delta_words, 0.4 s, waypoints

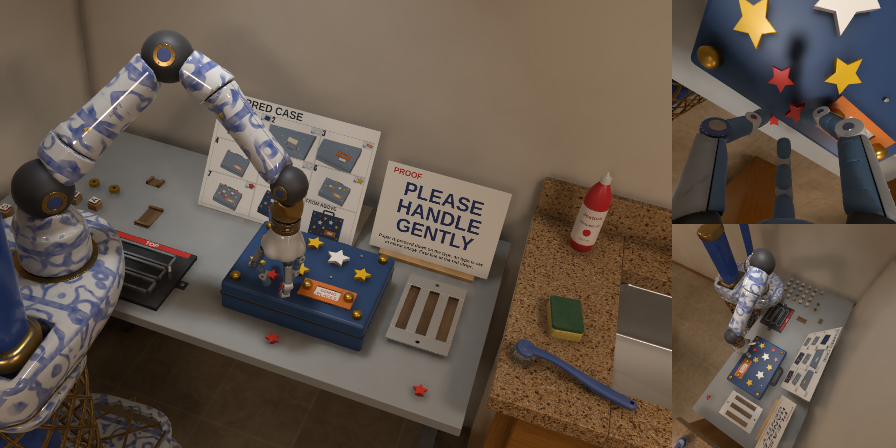R -22 1100 1140, -3 100 -4, 98 2 -21, 39, tips 0 -27 147, 25 15 148, -23 13 147. Base. Camera 1215, 6 63 77, 100 -9 0

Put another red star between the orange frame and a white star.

R left 4 up 6 near 41 tipaway 2 ccw 29 tipleft 1 open 2t500499500i500500500m499500500 B500500500
